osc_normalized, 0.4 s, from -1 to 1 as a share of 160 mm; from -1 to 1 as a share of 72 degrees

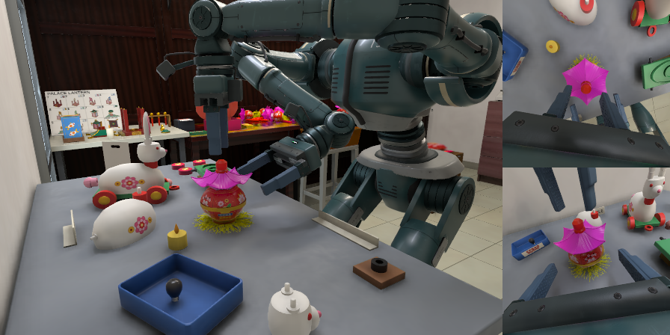R 466 55 75, 91 -15 -39, -16 -99 1, 110. L 535 45 150, 0 0 -100, -64 -77 0, 50. Base. Camera 798 576 262, -51 -82 -26, -85 53 -3

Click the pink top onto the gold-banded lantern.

[0.000, 0.000, 0.000, 0.000, 0.000, 0.000, -1.00, 0.001, 0.002, 0.222, 0.000, 0.000, 0.000, 0.08, 0.000, 0.000, 0.000]
